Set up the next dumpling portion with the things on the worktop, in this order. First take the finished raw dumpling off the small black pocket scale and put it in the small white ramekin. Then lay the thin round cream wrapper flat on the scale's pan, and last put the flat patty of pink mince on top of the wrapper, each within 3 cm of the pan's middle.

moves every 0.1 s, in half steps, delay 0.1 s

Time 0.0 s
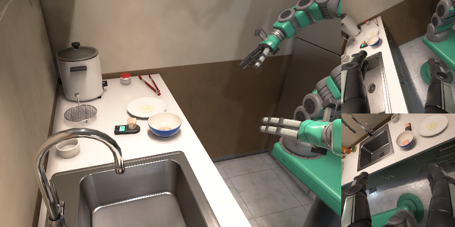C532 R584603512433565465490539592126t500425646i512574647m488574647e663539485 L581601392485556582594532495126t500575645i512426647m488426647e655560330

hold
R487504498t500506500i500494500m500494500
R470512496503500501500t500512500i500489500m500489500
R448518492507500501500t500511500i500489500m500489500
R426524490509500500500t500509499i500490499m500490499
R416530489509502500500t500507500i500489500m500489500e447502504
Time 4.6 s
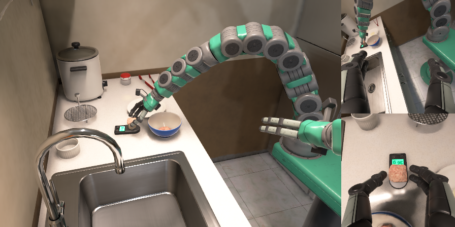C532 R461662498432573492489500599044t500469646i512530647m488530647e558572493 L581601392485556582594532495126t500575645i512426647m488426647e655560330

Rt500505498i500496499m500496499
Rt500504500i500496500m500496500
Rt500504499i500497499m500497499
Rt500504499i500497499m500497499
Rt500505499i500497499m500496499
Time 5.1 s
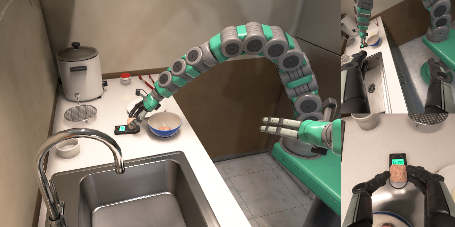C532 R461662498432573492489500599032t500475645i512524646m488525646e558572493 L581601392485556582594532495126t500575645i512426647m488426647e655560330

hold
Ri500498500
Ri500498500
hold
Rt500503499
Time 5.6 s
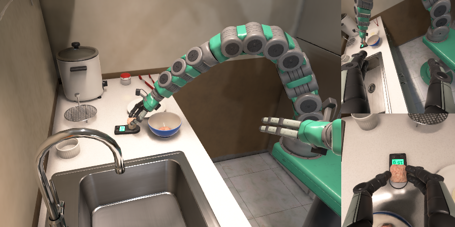C532 R461662498432573492489500599029t500477645i512523646m488524646e558572493 L581601392485556582594532495126t500575645i512426647m488426647e655560330

R500488500i500498500m500497500
R500468500
R489450492501500502500
R469438481t500503499i500498499m500496499
R444448469502500504500
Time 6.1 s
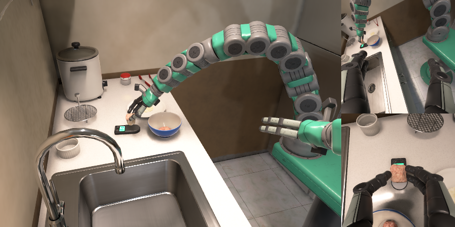C532 R459654497432573493489499599029t500478645i512523646m488524647e559570489 L581601392485556582594532495126t500575645i512426647m488426647e655560330

R425478454504500507500
R411496446503498510500i500498500
R407500442504498511500
R408502441504498511500
R412504439501496511500
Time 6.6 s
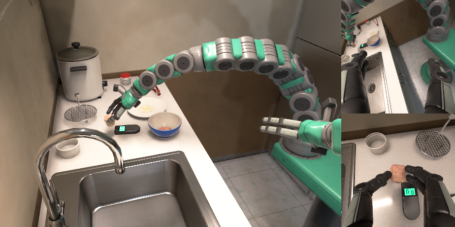C532 R438650484429570497490494599027t500478645i512522646m488523646e550580481 L581601392485556582594532495126t500575645i512426647m488426647e655560330

R411502442500496512500
R409500442500498512500e431548494
R410502444501498511500t500503500e429548479
R418508449503498510500e434554470
R428506455503500510500e442560465
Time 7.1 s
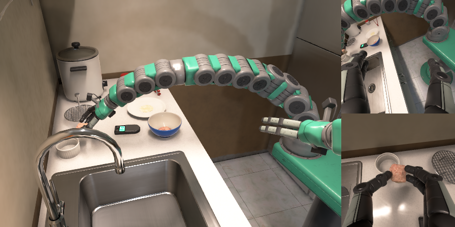C532 R415650469424565497489491599027t500478645i512521646m488523646e531595481 L581601392485556582594533495126t500575645i512426647m488426647e655560330

R438504461503500510500t500504499i500498500e451568470
R450504471m500496500e461568474
R462504480501500506500
R474506487503500505500t500502500m500497500
hold
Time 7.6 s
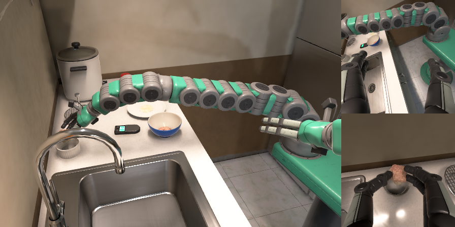C532 R401651460422562498489489599025t500479645i512520646m488522647e518613474 L581601392485556582594533495126t500575645i512426647m488426647e655560330

hold
R498498501
Rt500502499
hold
hold
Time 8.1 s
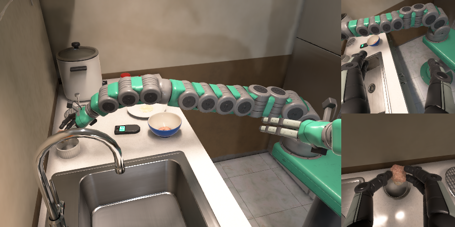C532 R400651460421561499489488599025t500479646i512520646m488522647e517617472 L581601392485556582594532495126t500575645i512426647m488426647e655560330

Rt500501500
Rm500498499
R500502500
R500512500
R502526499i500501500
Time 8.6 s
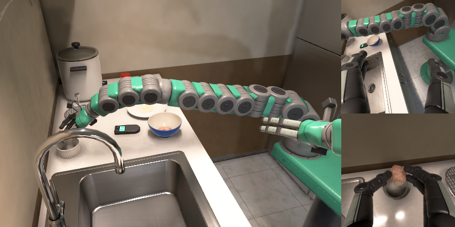C532 R400652460421561499489488599026t500478646i512520646m488523647e517617473 L581601392485556582594532495126t500575645i512426647m488426647e655560330

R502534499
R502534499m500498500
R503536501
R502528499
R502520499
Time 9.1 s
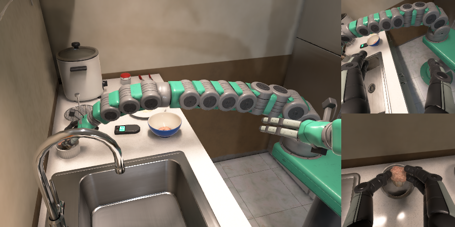C532 R400661459421561499489488599027t500478646i512521646m488523647e518616472 L581601392485556582594532495126t500575645i512426647m488426647e655560330

R502516499
Rt500500499i500501500m500499499
Rt500496500i500505501m500502500
Rt500493500i500507501m500505500
R498500501t500494500i500506500
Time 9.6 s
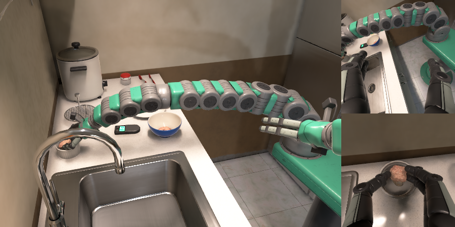C532 R400663459421561499489488599032t500475646i512523647m488525647e518617472 L581601392485556582594532495126t500575645i512426647m488426647e655560330

Rt500495500m500504500
Rt500498500m500502500
Ri500501500
Rm500501499
hold
